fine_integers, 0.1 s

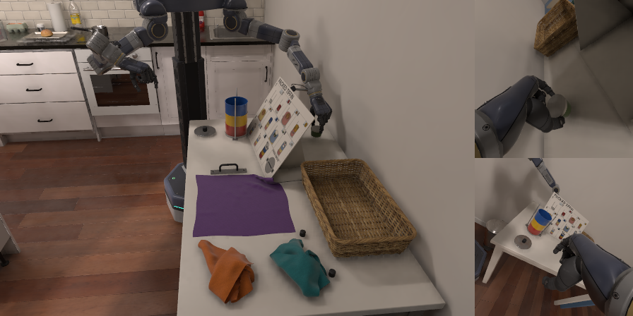R 399 -341 1100, 8 19 -98, 42 89 21, 38, tips 15 10 124, 15 84 126, 6 44 74, -10 40 66, -21 39 59. L 702 327 906, 7 3 -100, -99 12 -7, 32, tips 15 -15 124, 15 -79 125, 6 -45 63, -10 -43 56, -22 -42 51. Base. Camera 1719 -556 1604, -75 36 -55, 43 90 0
39915,-34100,110050,6704,30138,3180,3849,1473,1023,12402,1511,8388,12560,635,4356,7391,-974,4022,6578,-2137,3878,5932,70151,32664,90556,-20376,22974,-419,3240,1494,-1460,12407,1521,-7936,12529,618,-4463,6274,-1044,-4313,5568,-2205,-4185,5084,0,0,0

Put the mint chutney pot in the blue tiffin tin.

39905,-34098,110051,6704,30137,3190,3818,1479,1033,12403,1510,8416,12534,635,4365,7343,-980,4030,6517,-2096,3888,5896,69356,32981,90874,-20374,22971,-416,1745,1603,-2428,12306,1587,-7062,12433,619,-4466,6265,-1020,-4261,5582,-2167,-4183,5092,-1,-15,-1
